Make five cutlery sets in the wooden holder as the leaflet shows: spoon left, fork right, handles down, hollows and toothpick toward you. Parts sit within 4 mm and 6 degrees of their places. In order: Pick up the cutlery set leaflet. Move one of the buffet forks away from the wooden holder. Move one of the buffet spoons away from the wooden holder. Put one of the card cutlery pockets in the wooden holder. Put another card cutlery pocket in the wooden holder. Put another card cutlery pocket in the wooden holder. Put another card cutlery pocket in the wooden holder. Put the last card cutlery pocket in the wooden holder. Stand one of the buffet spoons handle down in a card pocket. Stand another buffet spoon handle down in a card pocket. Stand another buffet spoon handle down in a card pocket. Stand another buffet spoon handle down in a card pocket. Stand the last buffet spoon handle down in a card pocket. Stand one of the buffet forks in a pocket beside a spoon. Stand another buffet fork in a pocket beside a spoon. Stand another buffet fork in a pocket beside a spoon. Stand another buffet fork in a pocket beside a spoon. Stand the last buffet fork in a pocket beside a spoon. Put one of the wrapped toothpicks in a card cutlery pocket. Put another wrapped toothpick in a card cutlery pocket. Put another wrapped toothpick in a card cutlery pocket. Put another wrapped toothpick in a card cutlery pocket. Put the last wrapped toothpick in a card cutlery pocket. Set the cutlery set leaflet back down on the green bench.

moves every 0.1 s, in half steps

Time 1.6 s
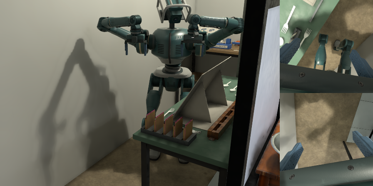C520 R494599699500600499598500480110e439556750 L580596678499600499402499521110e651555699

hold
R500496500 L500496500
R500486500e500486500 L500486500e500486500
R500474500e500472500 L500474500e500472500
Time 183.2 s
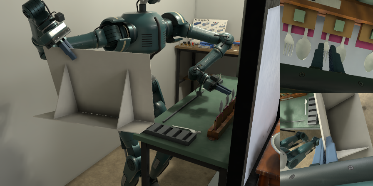C520 R440559508558581503469526409003e398561565 L617624594579534449554500584013e624573665

L500402502e515450521
L514392493e515440523
L523394487e513440525
L523400485e509440521
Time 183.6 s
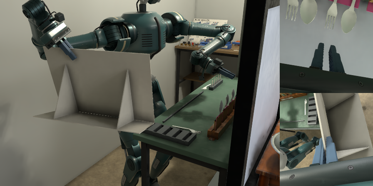C520 R440559508558581503469526409003e398561565 L620601593579534449555500584013e627561670

L519420487e505454516
L515442491
L510470495
L504490498
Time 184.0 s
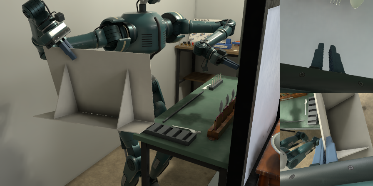C520 R440559508559581503469526409003e398561565 L622591591579534449554500584013e628554672

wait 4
L500502500
hold
hold
hold
B500499501
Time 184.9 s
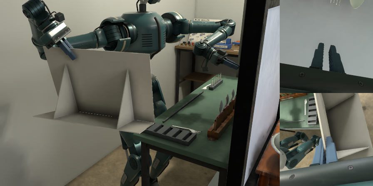C520 R440559508558581503469526409003e398561565 L622591591579533449554500584013e628554672

B500495503
B500489507
B500484512
B500479516
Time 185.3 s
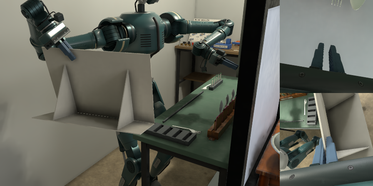C520 R440559505558581504471526408003e396561560 L621591591580534450553500585013e625554672

B500475519
B500471521
B500467524
B500465525
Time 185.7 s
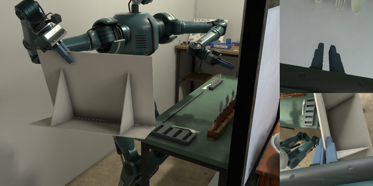C520 R441559493558581508476526406003e393561546 L615591590583534455547500588013e614554672

B500464526
B500464527
B500465527
B500466525
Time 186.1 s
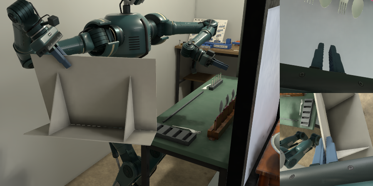C520 R442559478557581512484526405003e390561527 L608591589586533462540500592013e600554670

B500468523
B500471522
B500474519
B500479516
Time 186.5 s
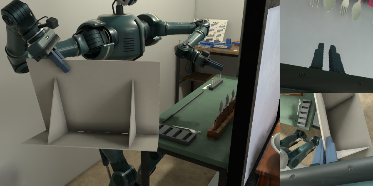C520 R444559466556581516490526404003e389561511 L602591588589533468534500594013e589554668

B500484512
B500489508
B500494504
hold
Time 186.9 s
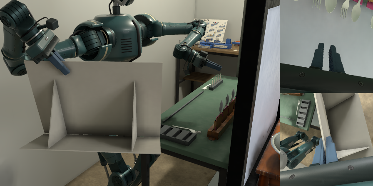C520 R445559461556581518493526404003e389561505 L600591587589533470531500595013e585554667

hold
hold
hold
hold
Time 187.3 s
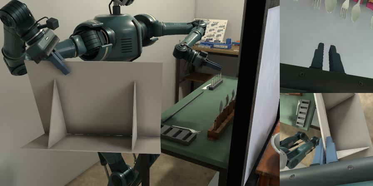C520 R445559461556581518493526404003e389561505 L600591587589534470531500595013e585554667

L496496498504502508500
L494496494507502516500
L489500487511502523500
L483508479514504529500
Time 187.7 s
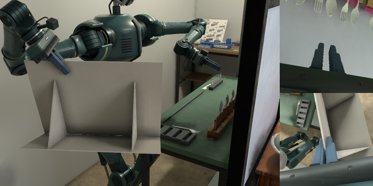C520 R445559461556581518493526404003e389561505 L599591586585544471532499595013e585552667

L476516473516506533500
L470524468516506533500
L464534462516504533500
L460540456514504533522
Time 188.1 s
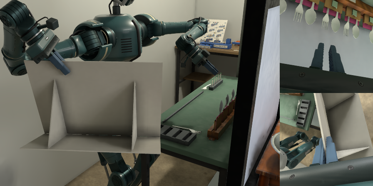C520 R445559461556581518493526404003e389561505 L592596578570566475537496593013e586550659

L457546451514506533500
L455548451516506533500
L453552449516504533500
L451556447514504533500
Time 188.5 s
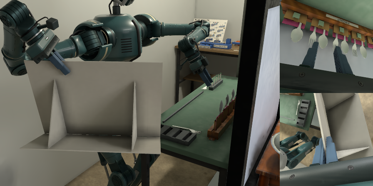C520 R445559461556581518493526404003e389561505 L583607568551584482541495591035e585553645

L451558447514506533500
L451560447514506533500
L451560449514506533500e482528435
L453560451514504531500
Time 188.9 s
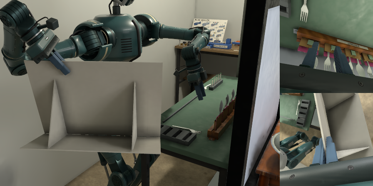C520 R445559461556581518493526404003e389561505 L572620556528596491546495589035e582560631

L457558453514504531500
L458556458514506533500
L462554464514506533500
L466550468514504533500
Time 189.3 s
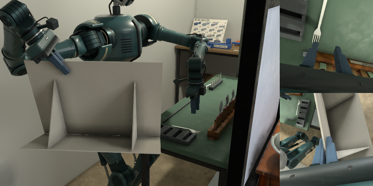C520 R445559461556581518493526404003e389561505 L563632547503600502550497586035e576568618

L471544476514504531500
L479538483514506529500
L485530489511504523500
L490522495507502516500
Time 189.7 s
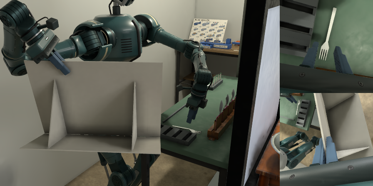C520 R445559461556581518493526404003e389561505 L558641542482598512554499584035e568575610

L496512500
hold
hold
L500500500
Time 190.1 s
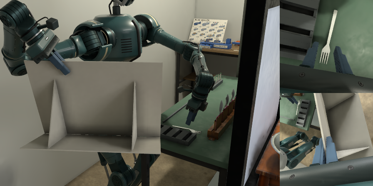C520 R445559461556581518493526404003e389561505 L557642542479597514554500584035e567576608

L500502500500500500490
L496514504
L492526508
L491532510
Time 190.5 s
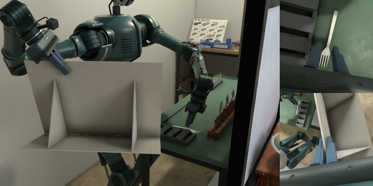C520 R445559461556581518493526404003e389561505 L556646543479597514554500584025e567578609

L494532508
L494530506500502500500
L494524504
hold
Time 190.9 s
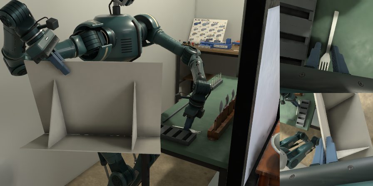C520 R445559461556581518493526404003e389561505 L555652544479597514555500584025e566581609

L500504502
L500500500498500500475
hold
L500500500
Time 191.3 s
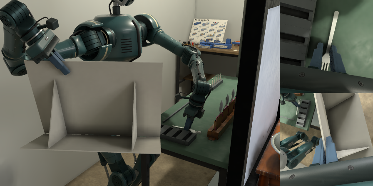C520 R445559461556581518493526404003e389561505 L555652544479597514555500584012e566582610

hold
hold
hold
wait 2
L500482500498500496500
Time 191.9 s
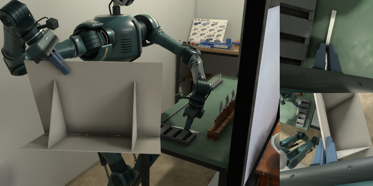C520 R445559461556581518493526404003e389561505 L555652544479597514555500584006e566582610

L502466500496500492500e517474511
L506464500489500483500
L508472500483500475500
L508474498482500471500
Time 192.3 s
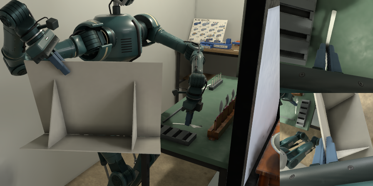C520 R445559461556581518493526404003e389561505 L556645544491599506555500584006e571576614

L512470497480500469500
L516466495480500469500
L518466497480500469500
L520464495480502469500
